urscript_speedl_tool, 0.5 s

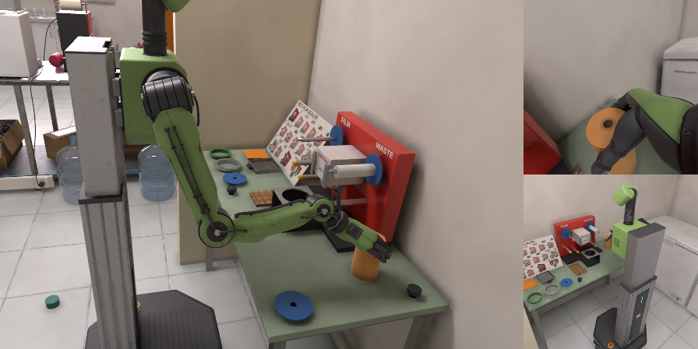R 378 664 931, 51 71 49, 70 0 -71, 96, tips 15 -10 124, 21 102 125, 4 104 125, -12 104 121. Base. Camera 775, 3 44 90, 100 -8 0

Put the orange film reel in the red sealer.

speedl(in_tool([-0.043, -0.001, 0.043, 0.02, 0.00, -0.02]), a=5)
rq_move(0)
set_thumb([0.000, 0.000, 0.000])
set_index([0.000, 0.004, 0.000])
set_middle([0.000, 0.000, 0.000])
set_ring([0.000, 0.000, 0.000])
set_base([0.000, 0.000, 0.000])
